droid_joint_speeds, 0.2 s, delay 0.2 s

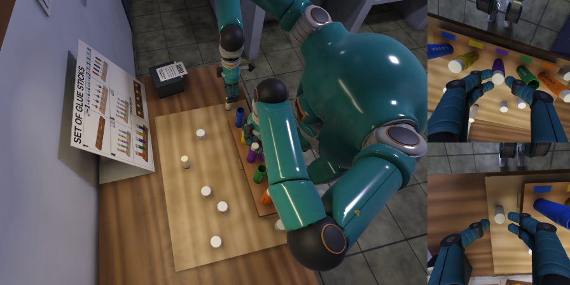R joints 127 80 -88 135 105 -79 -10, 370 -173 97, -1 1 -100, -2 100 1, 31, tips 0 -24 145, 12 23 146, -12 24 147. L joints 119 59 -64 129 -73 94 -157, 355 80 143, 0 -1 -100, -24 97 -1, 20, tips 0 20 145, 12 -19 147, -12 -16 146. Torso joints 375. Base. Camera 545 392 780, -9 -48 -87, -98 22 -1

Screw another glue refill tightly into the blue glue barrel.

[-0.01, -0.01, -0.01, 0.00, -0.01, 0.01, 0.00, 0.75, 0.000, 0.000, 0.000, 0.000, 0.000, 0.000, 0.000, 0.000, 0.000, 0.12, 0.02, -0.15, 0.01, 0.03, -0.09, 2.08, 0.77, 0.000, 0.000, 0.000, 0.000, 0.000, 0.000, 0.000, 0.000, 0.000, 0.003, 0.000, 0.000, 0.00]
